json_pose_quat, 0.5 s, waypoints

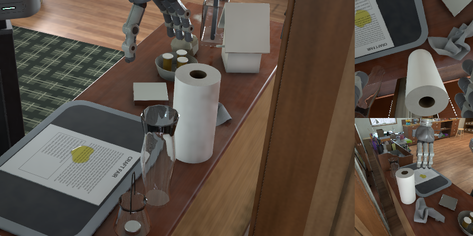R 510 396 289, 13 9 -99, -43 90 2, 143, tips 0 -84 176, 30 82 179, 0 82 179, -30 82 179. Camera 1683 -25 916, -76 32 -56, 35 93 5
{"arm": {"position": [0.510, 0.396, 0.289], "rotation": [0.075, -0.221, 0.972, 0.028], "gripper": 0.143, "thumb": [0.000, -0.084, 0.176], "index": [0.030, 0.082, 0.179], "middle": [0.000, 0.082, 0.179], "ring": [-0.030, 0.082, 0.179]}}

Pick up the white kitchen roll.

{"arm": {"position": [0.560, 0.439, 0.290], "rotation": [0.122, -0.350, 0.928, 0.047], "gripper": 0.141, "index": [0.030, 0.081, 0.178], "middle": [0.000, 0.081, 0.178], "ring": [-0.030, 0.081, 0.178]}}
